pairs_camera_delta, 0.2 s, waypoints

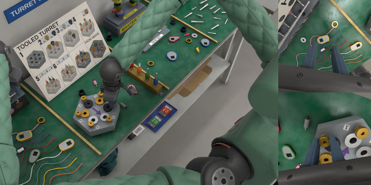R -105 42 1336, -2 58 81, -22 79 -57, 22. L -459 -6 1179, -2 58 82, 97 19 -12, 29. Base. Camera 1198, 2 -58 -82

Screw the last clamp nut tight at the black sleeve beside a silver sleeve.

R: position x=+0 y=+0 z=+0 rotation rx=-0.2 ry=+16.1 rz=+22.6 grip=-22 | L: position x=+0 y=+0 z=+1 rotation rx=+0.0 ry=+0.1 rz=+0.4 | base forward=+0 left=+0 turn_left=+0.0
